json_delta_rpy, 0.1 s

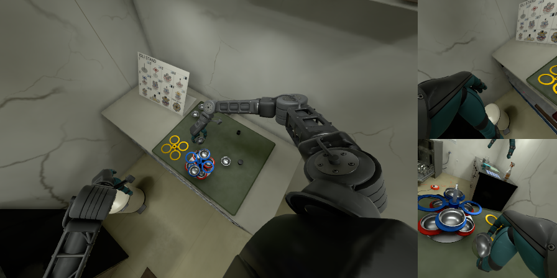R 489 -301 923, -16 8 -98, 38 92 2, 33, tips 15 14 124, 15 78 126, 7 45 63, -10 42 56. L 527 102 1107, 0 0 -100, -100 0 0, 96, tips 15 12 123, 21 -106 124, 4 -106 125, -13 -107 122. Base. Camera 201 -48 1673, 29 -35 -89, -76 -65 0

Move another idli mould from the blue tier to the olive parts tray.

{"right": {"position": {"x": 0.8, "y": -1.9, "z": -8.5}, "rotation": {"roll": 0.0, "pitch": 0.0, "yaw": -1.4}, "grip": 0.18}}
